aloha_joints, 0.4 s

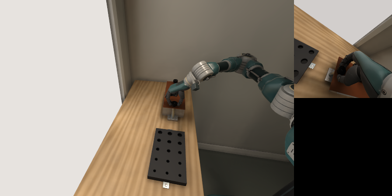R joints 87 92 -81 128 -116 73 -125, 441 -354 971, -1 -1 -100, 96 -27 -1, 27, tips 15 24 125, 23 66 126, 6 66 125, -10 40 66, -21 39 59. Torso joints 637. Base. Camera 545 249 1439, 6 -81 -59, -100 -6 -1
[1.522, 1.610, -1.414, 2.234, -2.023, 1.268, -2.187, 0.28, 0.015, 0.024, 0.125, 0.023, 0.066, 0.126, 0.006, 0.066, 0.125, -0.010, 0.040, 0.066, -0.021, 0.039, 0.059, 0.637, 0.000, 0.000, 0.000]

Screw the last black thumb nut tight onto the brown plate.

[1.522, 1.610, -1.414, 2.234, -2.023, 1.268, -2.187, 0.08, 0.018, 0.053, 0.115, 0.022, 0.051, 0.121, 0.006, 0.052, 0.120, -0.010, 0.040, 0.063, -0.021, 0.039, 0.057, 0.637, 0.000, 0.000, 0.000]
